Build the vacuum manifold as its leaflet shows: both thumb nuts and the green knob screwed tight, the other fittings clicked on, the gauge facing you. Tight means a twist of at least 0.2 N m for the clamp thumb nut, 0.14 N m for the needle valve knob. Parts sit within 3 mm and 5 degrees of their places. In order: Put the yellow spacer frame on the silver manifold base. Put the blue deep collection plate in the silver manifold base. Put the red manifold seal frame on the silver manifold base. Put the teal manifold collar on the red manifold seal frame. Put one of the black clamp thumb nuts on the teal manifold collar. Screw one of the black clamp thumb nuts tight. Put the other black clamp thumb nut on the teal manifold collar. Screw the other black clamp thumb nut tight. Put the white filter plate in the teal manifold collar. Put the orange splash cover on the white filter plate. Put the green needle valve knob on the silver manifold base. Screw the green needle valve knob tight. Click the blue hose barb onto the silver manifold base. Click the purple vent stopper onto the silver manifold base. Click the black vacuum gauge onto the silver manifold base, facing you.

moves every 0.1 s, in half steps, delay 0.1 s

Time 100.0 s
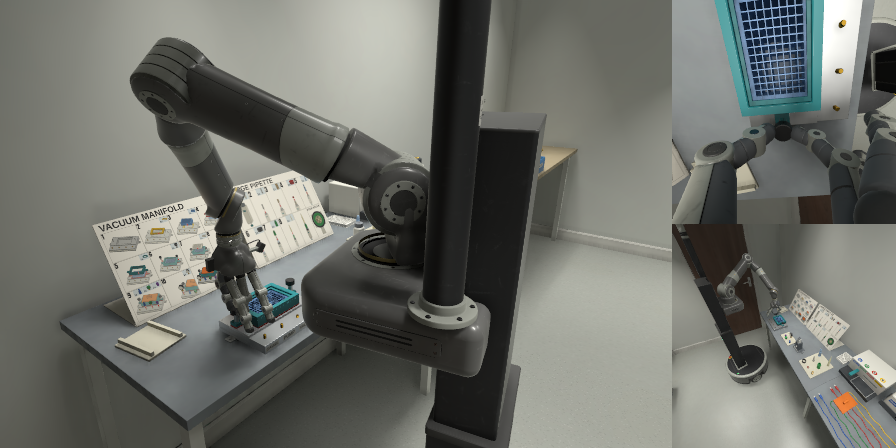C520 R432644498500600500562500422019t500477675i530608669m500518676r470607670e435505428

R502498500502596500500i500492504r500494503
R502498500500596500500e498506491
R502498500500596500500i500496502r500495502
R502498500500596500500i500497501
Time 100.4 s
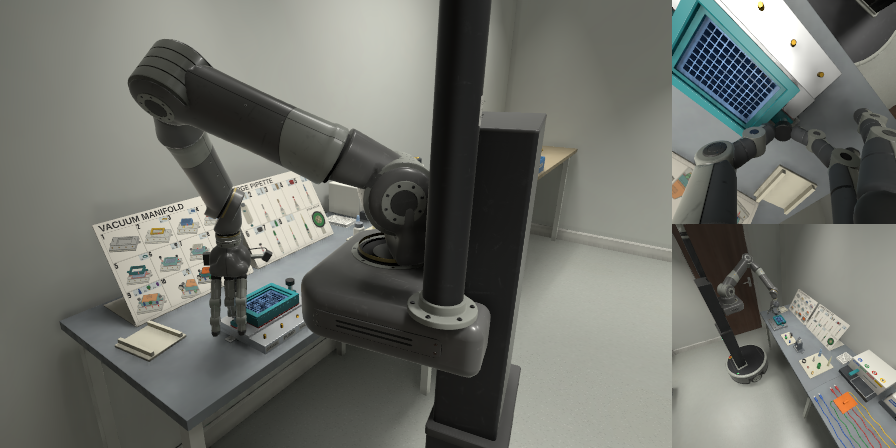C520 R431644498500600500496500400019t500477675i530598675m500519676r470600674e435506427

R502498500500596500500
R502498500500576500500
R502498498500538500500
hold
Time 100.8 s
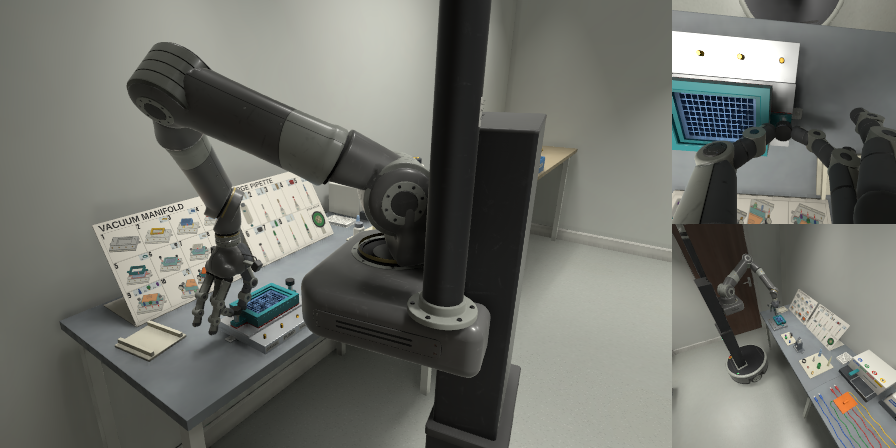C520 R431644498500600500436500423019t500477675i530595676m500519676r470595676e434506427

hold
R502498498500544500500
R502498498500582500500
R502498498500568500500e496506491
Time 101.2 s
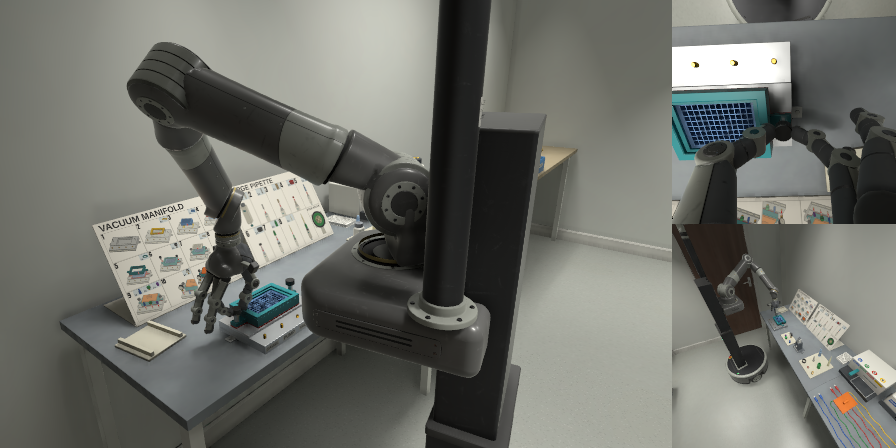C520 R431644498500600500425500434018t500477675i530595676m500519676r470595676e434506427

R502498500500530500500
hold
hold
R500498500502544498500
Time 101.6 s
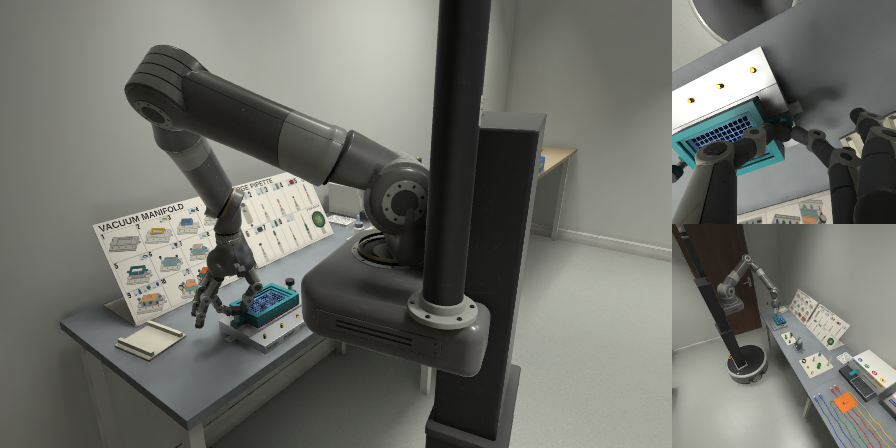C520 R431644498500600500409500458018t500477675i530595676m500519677r470595676e434507426

R500498500502582498500
R502498500500568500500
R502498500500532500500
hold
